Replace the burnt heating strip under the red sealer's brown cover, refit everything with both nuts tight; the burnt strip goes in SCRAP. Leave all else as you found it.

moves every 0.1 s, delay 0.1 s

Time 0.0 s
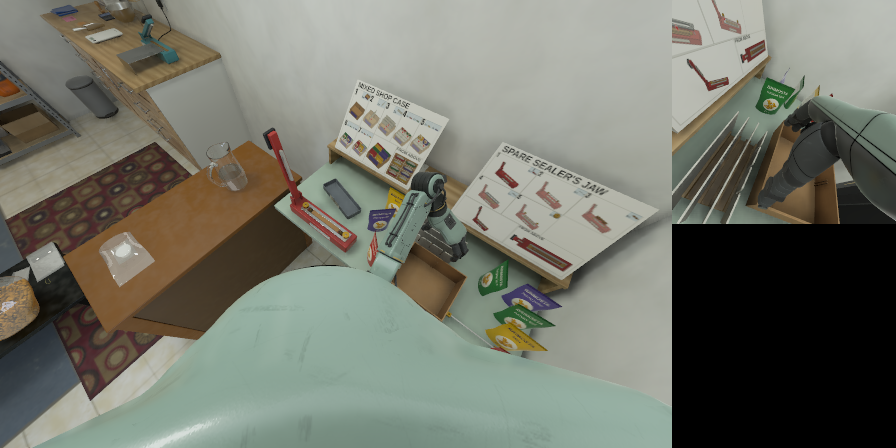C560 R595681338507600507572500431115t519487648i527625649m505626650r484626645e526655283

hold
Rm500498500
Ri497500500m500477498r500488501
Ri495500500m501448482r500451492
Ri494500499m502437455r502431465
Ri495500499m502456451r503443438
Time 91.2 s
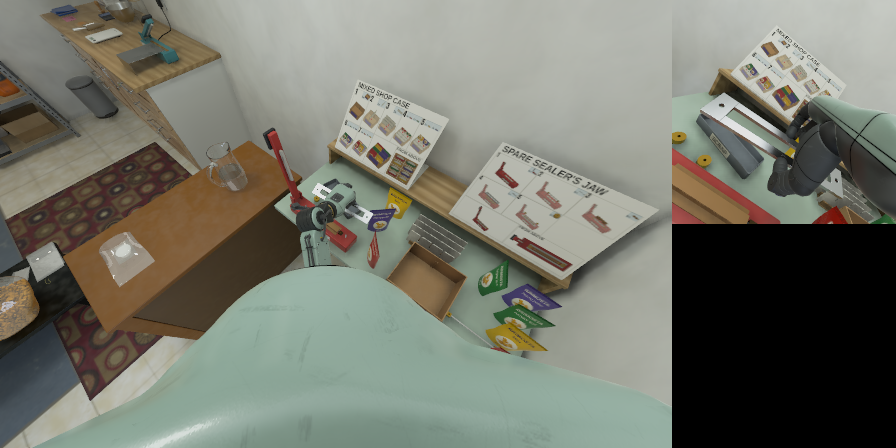C560 R512679375524590538549456575024t522526629i522585630m508554576r487552567e500667248

R541488499515495490500
R544490496514497491500
R548492492512498493500
R550495488509500495500
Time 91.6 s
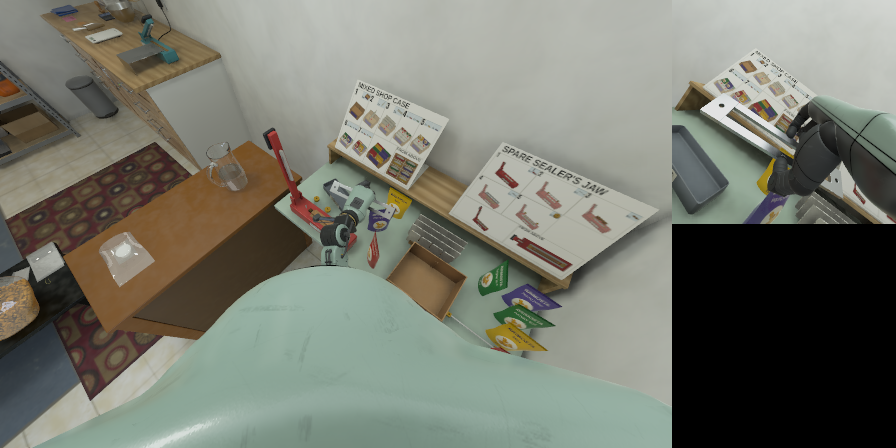C560 R532673375531577556538436567024t522526629i522585630m508554576r487552567e501667237

R550499484506502496500
R550500482504503497500
R549501481503503498500
R548501478502504499500
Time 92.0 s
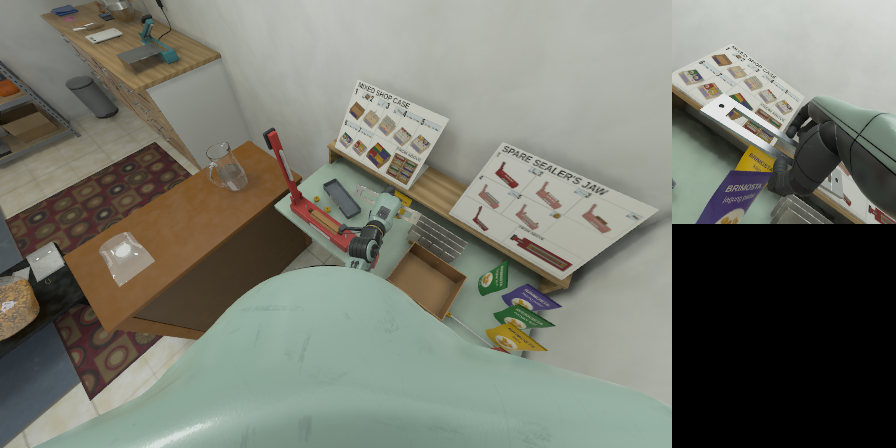C560 R555673368536571560537430561024t522526629i522585630m508554576r487552567e498667232

R546501475500504500500
R542501471496504502500
R538501467493505505500
R533502463490505507500
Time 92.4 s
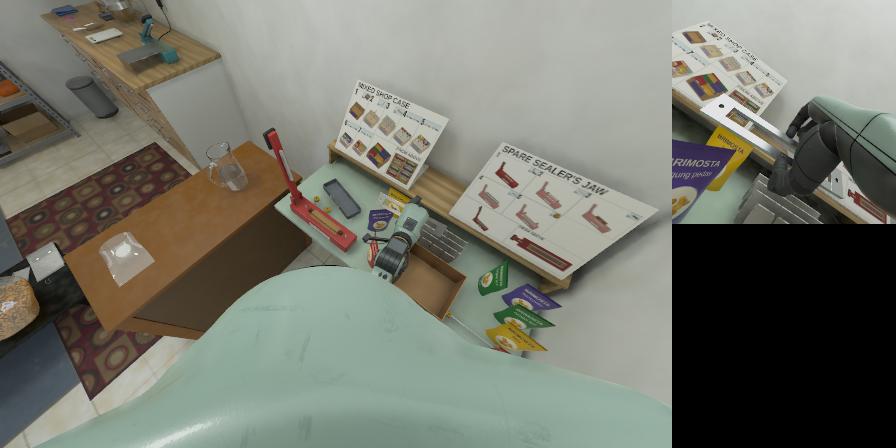C560 R574674355537575554543434562024t522526629i522585630m508554576r487552567e496667233

R530503460488505508500
R528504458487505509500
R527506458486505510500
R522511461486504511500
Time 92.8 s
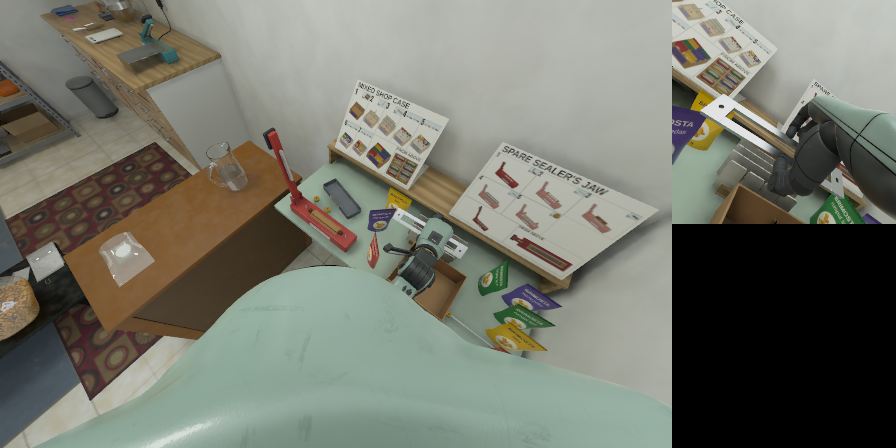C560 R586676336529588537555453569024t522526629i522585630m508554576r487552567e496667236

R516517465486503512500
R509523469485502512500
R504527472485501512500
R501528475486501512500
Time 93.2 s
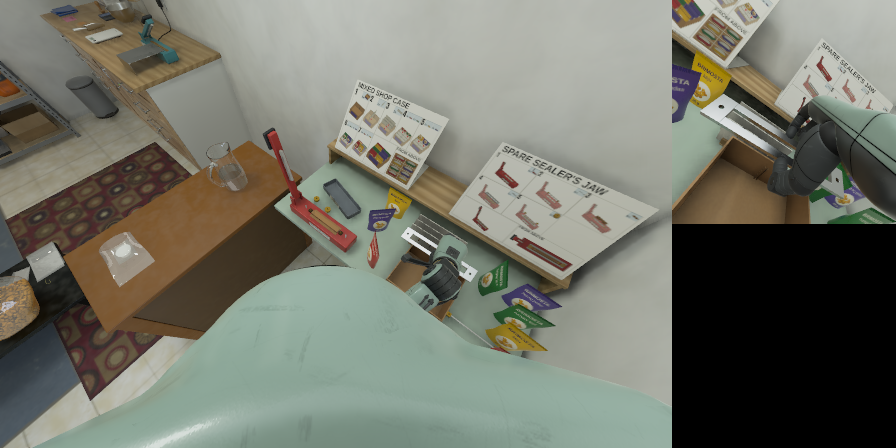C560 R591687321513598517563479575024t522526629i522585630m508554576r487552567e501667241

R499526478488501511500
R499522483490500509500
R499515488493500506500
R500508493496500503500
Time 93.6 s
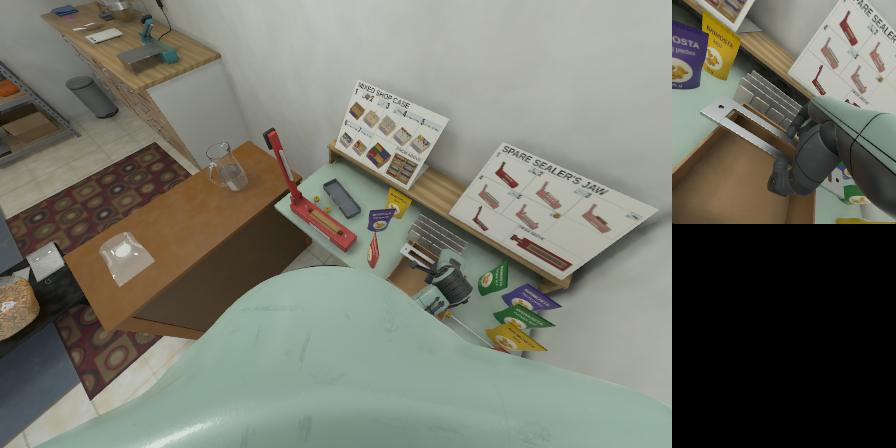C560 R590697313500600503565498576024t522526629i522585630m508554576r487552567e504667243

hold
hold
hold
R499506501501500502500
R499512501502500503500
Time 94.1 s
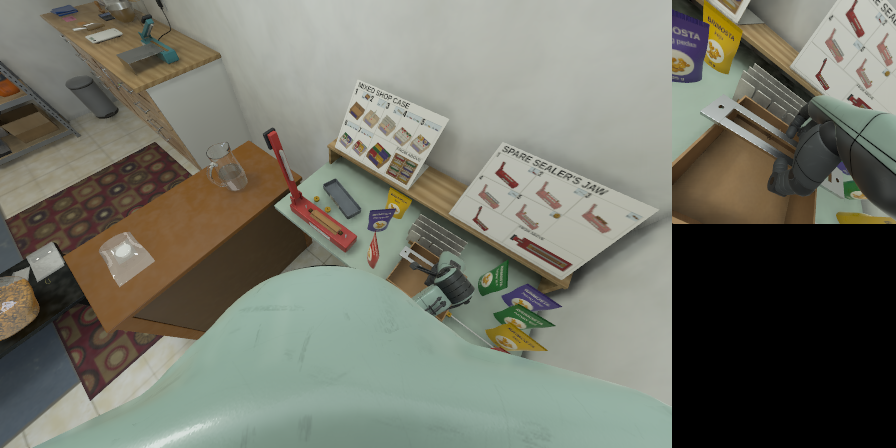C560 R590699312498600502564500576024t522526629i522585630m508554576r487552567e505667243

R500512501
R499510500
R499509500
R499508500
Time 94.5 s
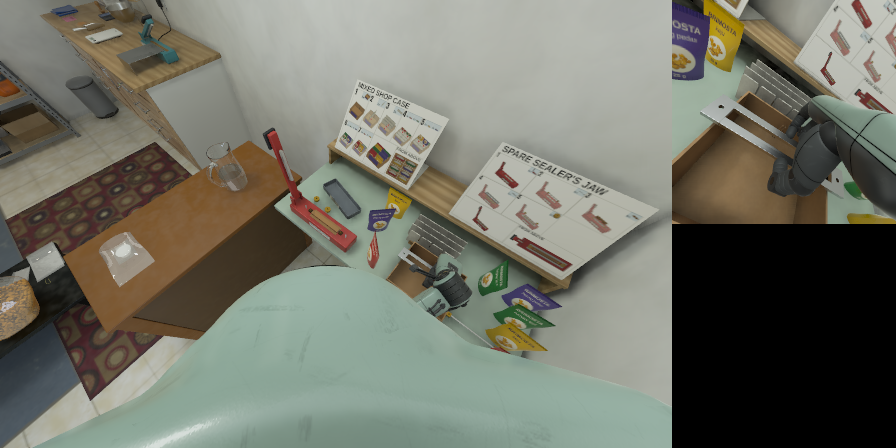C560 R589704312496600503564500576024t522526629i522585630m508554576r487552567e504667242

R500504500
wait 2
Rt501513496i502486495
Rt500504499i501495499
Rt500499500i500500501
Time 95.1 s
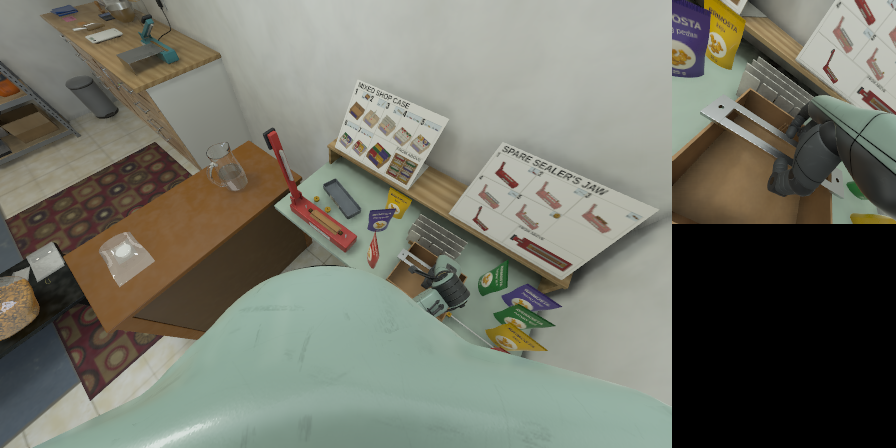C560 R590705312496600503564500576024t522526629i522585630m508554576r487552567e503667242

Ri500500499
Rt500499499i500500499
Rt500499499i500500499
R500500500t500497501i500502500
Rt497495504i499505503m500499504r500499504
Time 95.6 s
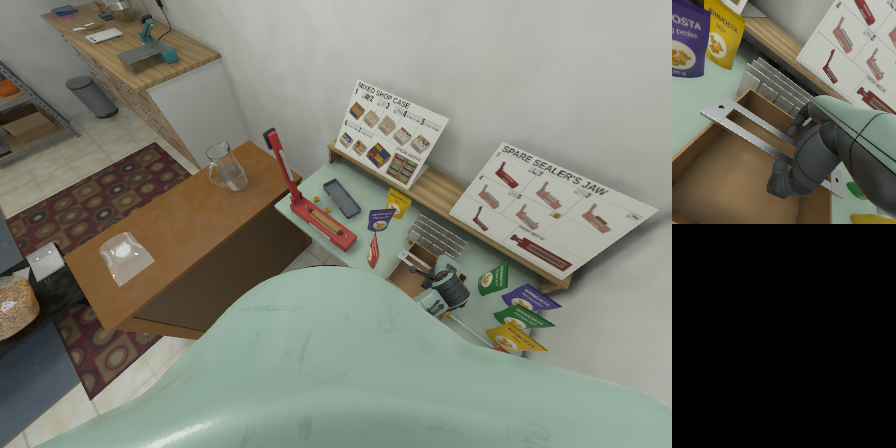C560 R590705312496600503564500576028t522523629i522587630m508554576r487552567e503667242

Rt499496504i499506503m500498508r500498506
Rt500499501i499503502m500498509r500499506
Rm500500507r500499507
Ri500499500m500501505r500499506
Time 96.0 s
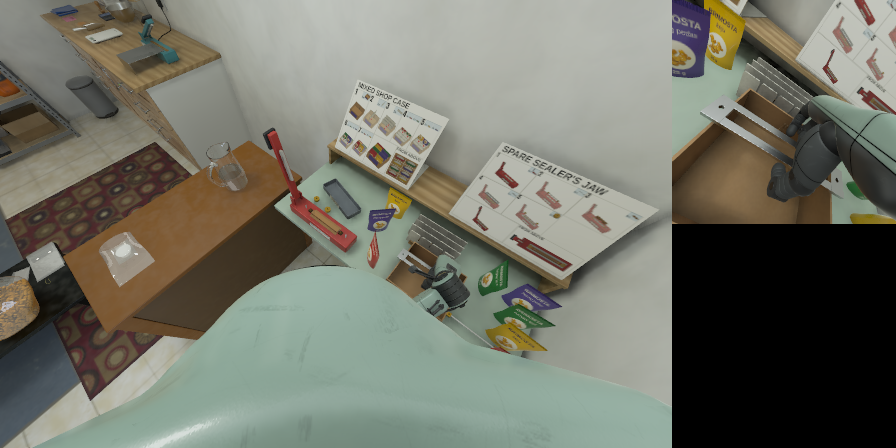C560 R590705312496600503564500576033t521520632i521592633m508552585r487550575e503667242

R500499500m500501504r500499505
R500493500
R500486500m500500501
R500484501
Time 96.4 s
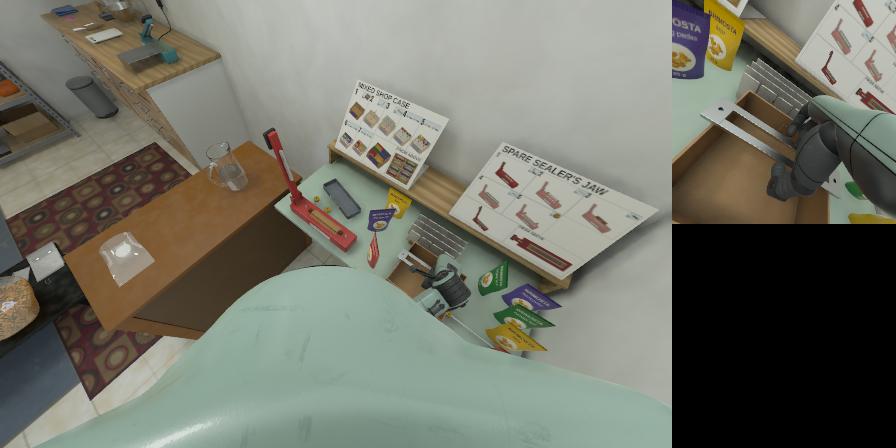C560 R590702312496600503565500576033t521520632i521592633m508553589r487549580e504667242

R500484502501500499500
R500484506503500497500
R499483510505500495500
R500479514507500492500
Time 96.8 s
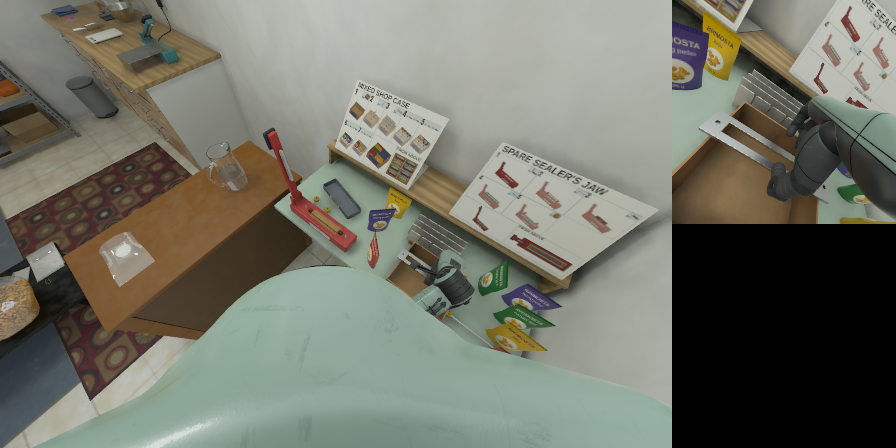C560 R590694315501600508564494576033t521520632i521592633m508553589r487549580e504667242

R500475518509500490500
R498474523511500488500
R496474527512500487500
R490477531513499488500
